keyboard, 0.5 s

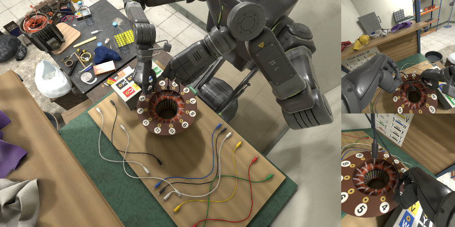R -93 651 368, 25 96 -13, -47 0 -88, 1, tips 18 34 107, 19 56 109, 7 44 66, -9 41 58, -21 40 53. L -7 425 292, -37 91 17, 73 17 66, 0, tips 18 -42 106, 19 -51 107, 7 -45 63, -10 -43 56, -22 -42 51. Base. Camera 832, -2 93 37, 100 2 0

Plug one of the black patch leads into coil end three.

R> a1 f4 w2 x1 thumb 1 10 -9 index 2 -7 -8 middle 0 1 -2 ring -1 2 -2 little -1 1 -2
